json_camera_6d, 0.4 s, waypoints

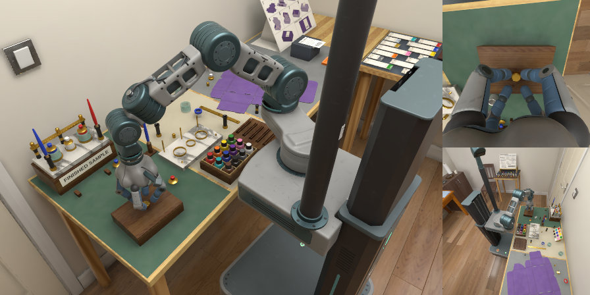R -223 146 977, 4 75 67, -100 6 -1, 33, tips 0 -26 158, 26 0 157, 0 26 157, -26 0 158. Base. Camera 1595, -3 -74 -67
{"arm": {"position": [-0.223, 0.146, 0.977], "rotation": [0.048, 0.664, -0.746, -0.998, 0.059, -0.012], "gripper": 0.033, "thumb": [0.000, -0.026, 0.158], "index": [0.026, 0.000, 0.157], "middle": [0.000, 0.026, 0.157], "ring": [-0.026, 0.000, 0.158]}, "base": [0.000, 0.000, 0.000]}

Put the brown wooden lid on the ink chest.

{"arm": {"position": [-0.221, 0.162, 0.990], "rotation": [0.049, 0.664, -0.746, -0.998, 0.060, -0.012], "gripper": 0.023, "thumb": [0.000, -0.021, 0.158], "index": [0.021, 0.000, 0.157], "middle": [0.000, 0.021, 0.157], "ring": [-0.021, 0.000, 0.158]}, "base": [0.000, 0.000, 0.000]}
